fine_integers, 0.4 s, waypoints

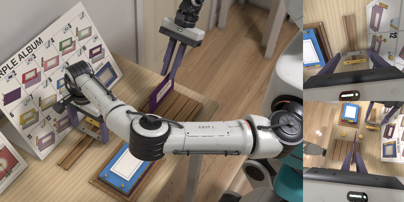R 460 101 940, -2 50 -87, 100 6 1, 18. L 563 374 847, 0 0 -100, 100 6 0, 108. Base. Camera -36 867 1915, 37 -51 -77, -80 -59 0
46038,10107,93992,-18675,-19784,-5052,1820,56348,37419,84726,-21547,-22832,-7,10806,0,0,0

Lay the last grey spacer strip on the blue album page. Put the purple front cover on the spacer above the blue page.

46016,10123,91261,-18675,-19784,-5052,1820,56339,37404,84279,-21549,-22835,-12,10806,-12,1,-1
